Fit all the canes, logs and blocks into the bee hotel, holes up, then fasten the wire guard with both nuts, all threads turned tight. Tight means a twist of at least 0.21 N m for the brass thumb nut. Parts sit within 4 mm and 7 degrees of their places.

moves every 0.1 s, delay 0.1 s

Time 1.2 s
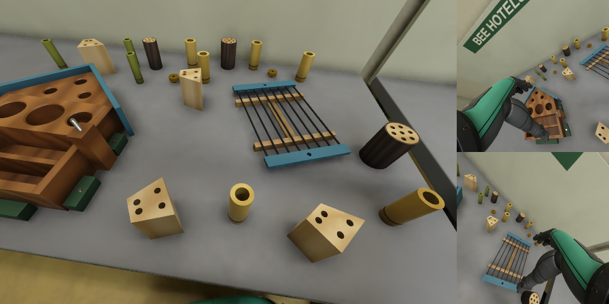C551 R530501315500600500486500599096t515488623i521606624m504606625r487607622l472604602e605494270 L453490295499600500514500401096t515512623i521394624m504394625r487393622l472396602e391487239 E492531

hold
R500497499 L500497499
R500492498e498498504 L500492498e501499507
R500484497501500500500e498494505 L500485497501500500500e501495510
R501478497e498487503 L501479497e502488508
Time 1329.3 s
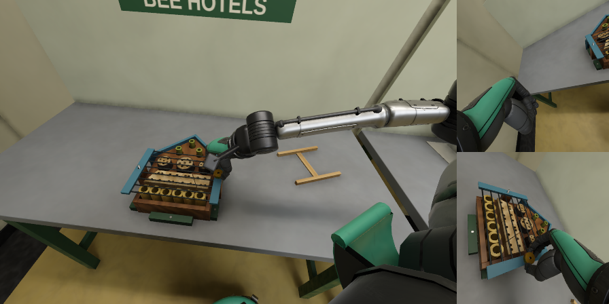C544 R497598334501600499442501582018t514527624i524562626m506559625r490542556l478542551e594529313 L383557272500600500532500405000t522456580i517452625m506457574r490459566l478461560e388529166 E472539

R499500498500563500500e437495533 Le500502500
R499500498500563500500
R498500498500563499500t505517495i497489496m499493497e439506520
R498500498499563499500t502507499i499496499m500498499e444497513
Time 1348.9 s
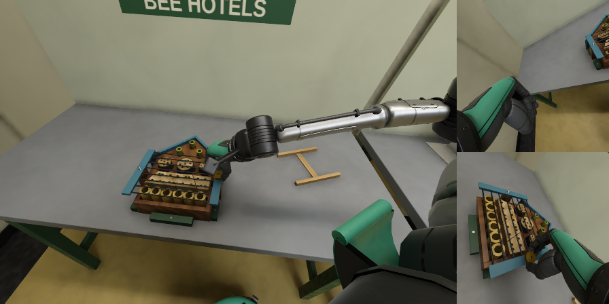C544 R497599333500600500439500579017t512531624i524563625m506563624r490541557l479540552e595528313 L382558272500600500532500405000t522456580i517452625m506457574r490459566l478461560e388530167 E472539

R500499501500525500500
R500499501500524500500
R500499501500518499500
R500499501500513499500
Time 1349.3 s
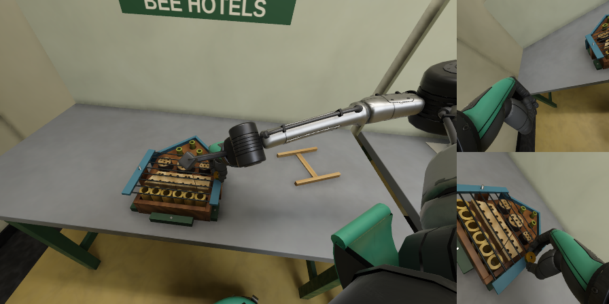C544 R497599334500600500469500595017t512531624i524563625m506563624r490542556l478541551e587527318 L382558272500600500532500405000t522456580i517452625m506457574r490459566l478461560e388530167 E472539

R500499501500510500500t511535484r500501500
R500499501500508500500
R500499501500508500500
R500499501500508500500
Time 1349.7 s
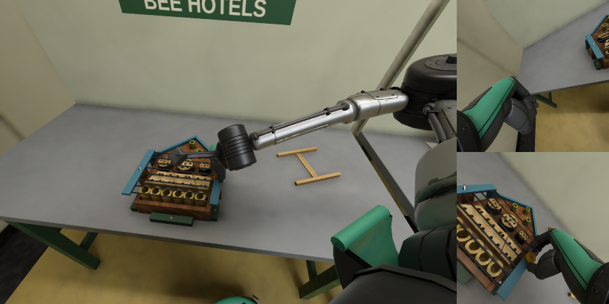C544 R497599334500600500483500599017t512531624i525563625m506563624r490543556l478541551e583527321 L382558272500600500532500405000t522456580i517452625m506457574r490459566l478461560e388530167 E472539

R500499501500509500500t512535483e490496505
R500499501500509500500
R500499502500509500500
R500499502500508500500t513535484
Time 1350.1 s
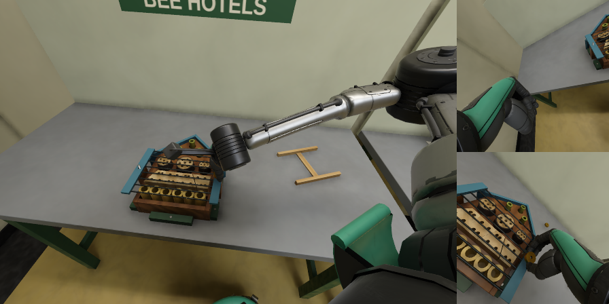C544 R497598333500600500495500600017t512531624i525563625m506563624r490543556l478541551e579525323 L383557272500600499532499405000t522456580i517452625m506457574r490459566l478461560e388529167 E472539

R501499501500508500500
R501499501500509500500
R500499501500509500500
R500499501500509500500t514536483i496482493
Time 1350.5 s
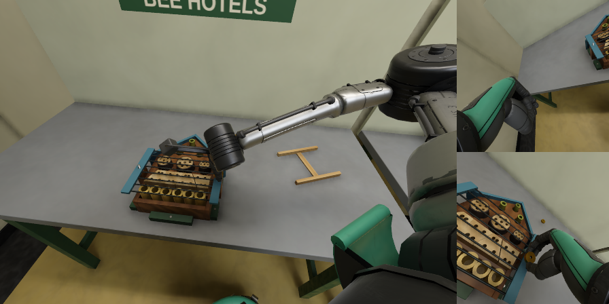C544 R497598333500600500506500600017t512530624i525563625m506563624r490543556l478541551e576525324 L383556272500600500532500405000t522456580i517452625m506457574r490459566l478461560e388529167 E472539

R500499501500509500500
R500499501500509500500
R500499501499509499500
R500499501499509500500
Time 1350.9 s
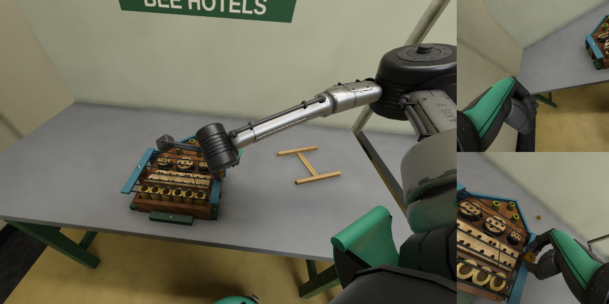C544 R497598333500600500517500599017t512530624i524563625m506563624r490543556l478541551e573526325 L383557272500600500532500405000t522456580i517452625m506457574r490459566l478461560e388529167 E472539

R500499501500509500500t515536483
R500499501500509500500
R500499501500509500500
R500499501500509500500t516537483
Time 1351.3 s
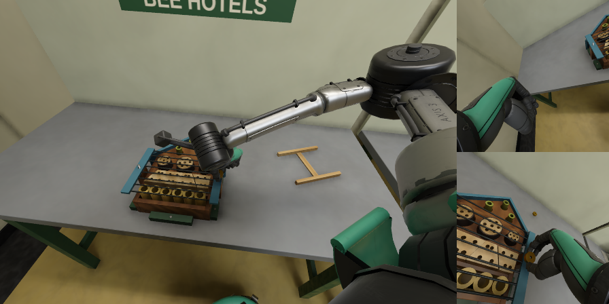C544 R497598333500600500528500596018t512530624i524563625m506563624r490543556l478541551e570526326 L383557272500600500532500405000t522456580i517452625m506457574r490459566l478461560e388529167 E472539

R500499501500509500500e492497502
R500499501499509500500
R500499501499509500500
R500500501500509500500t517537482
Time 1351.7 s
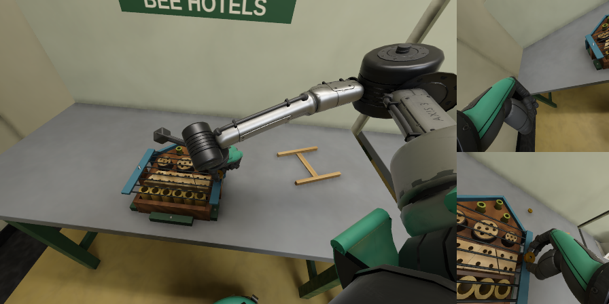C544 R497598334500600500539500592018t512530624i524563625m506563624r490543556l478541551e567526327 L383557272500600500532500405000t522456580i517452625m506457574r490459566l478461560e388530167 E472539

R499500502500509500500
R499499502500509500500t518537482i496480492m499488495
hold
hold
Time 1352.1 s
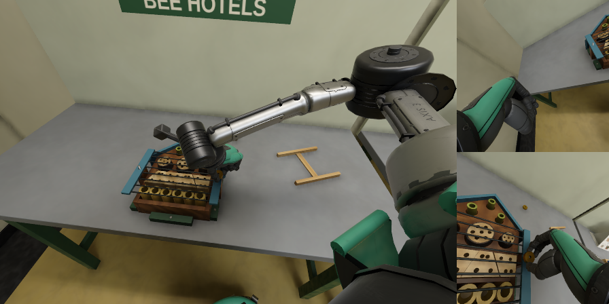C544 R497598334501600500549500587016t512531624i525564625m506560623r490543556l478541551e564527328 L383557272500600500532500405000t522456580i517452625m506457574r490459566l478461560e388530167 E472539

Ri495478492m500492496
hold
Rt513528489i496483494m501494497
Rt505509498i498494498m500498499
Rt500499500i499500500m499500500
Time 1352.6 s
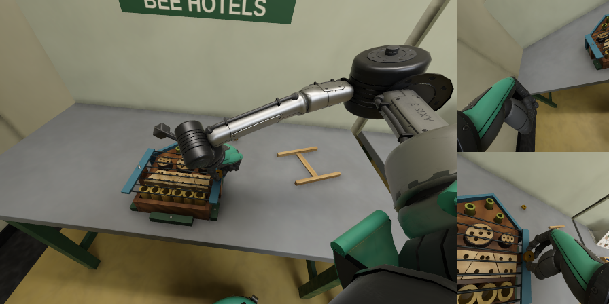C544 R497598334500600500550499587015t513532624i527565626m505559623r490543556l478541551e564527328 L383557272500600500532500405000t522456580i517452625m506457574r490459566l478461560e388530167 E472539

Rt500498500i499501500m499501500
Rt501498500i499502500m500502500
Rt501498500i500502500m500503500
Rt502494499i500505499m501507500r500499501l500499501
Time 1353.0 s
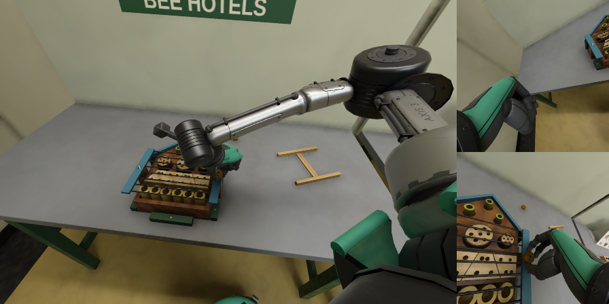C544 R497598334500600500551500586020t511528624i526567626m504560624r490543556l478541551e564527328 L383557272500600500532500405000t522456580i517452625m506457574r490459566l478461560e388530167 E472539

Rt503490499i499509499m501511501r500500503l501498503
Rt502493500i498506500r500499504l501498505
Ri498502500m501506501r500499503
R500499500t501500501r500497504
